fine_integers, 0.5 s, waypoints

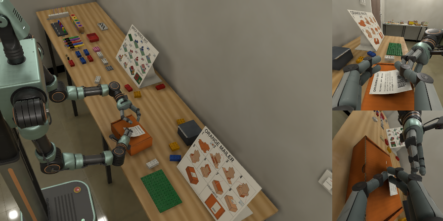R 486 -1 867, 43 86 -27, 54 0 84, 0, tips 0 -6 145, 12 6 146, -12 8 147. L 537 27 923, 25 -93 -28, -97 -26 0, 29, tips 0 24 145, 12 -22 147, -12 -23 147. Base. Camera 209 -1132 2158, 30 66 -69, 93 -35 6
48589,-129,86675,-11509,-21974,-18786,0,0,-644,14476,1151,601,14605,-1151,755,14671,53689,2690,92345,16317,-12496,12297,2922,0,2373,14535,1152,-2247,14658,-1152,-2270,14653,0,0,0

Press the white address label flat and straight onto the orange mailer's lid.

48559,-138,86700,-11500,-21996,-18778,0,0,63,14096,1151,-78,14312,-1152,234,14450,53570,2676,92312,16331,-12498,12304,2946,0,2366,14484,1152,-2313,14617,-1151,-2301,14625,32,-43,-1
